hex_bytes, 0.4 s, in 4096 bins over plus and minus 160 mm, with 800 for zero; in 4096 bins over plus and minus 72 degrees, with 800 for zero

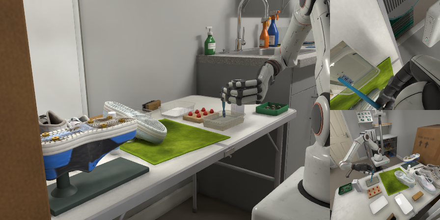R 220 247 1183, -99 15 7, 3 55 -83, 0, tips 22 55 176, 30 75 178, 6 74 177, -17 72 172, -39 74 155. Base. Camera 1072, -1 24 97, 100 3 0

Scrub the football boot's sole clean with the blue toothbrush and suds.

46B6D58067DB7E67C5FFF800800800800800800800800800800800800800800800800800800
